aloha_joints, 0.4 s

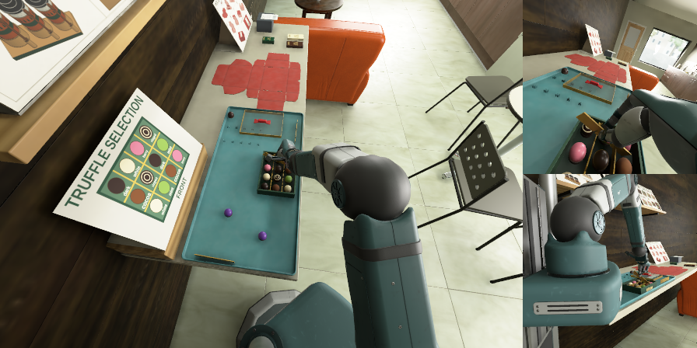R joints -64 52 93 -13 32, 337 628 78, -17 37 -91, 78 62 10, 0, tips 15 38 125, 17 49 125, 7 44 69. Torso joints 710. Base. Head 55 58. Camera -20 230 797, 30 43 -85, 82 -57 0
[-1.111, 0.915, 1.616, -0.228, 0.557, 0.00, 0.015, 0.038, 0.125, 0.017, 0.049, 0.125, 0.007, 0.044, 0.069, 0.710, 0.000, 0.000, 0.000, 0.959, 1.014]

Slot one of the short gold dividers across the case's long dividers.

[-1.112, 0.936, 1.599, -0.232, 0.558, 0.00, 0.017, 0.051, 0.120, 0.018, 0.043, 0.122, 0.006, 0.044, 0.064, 0.710, 0.000, 0.000, 0.000, 0.957, 1.014]
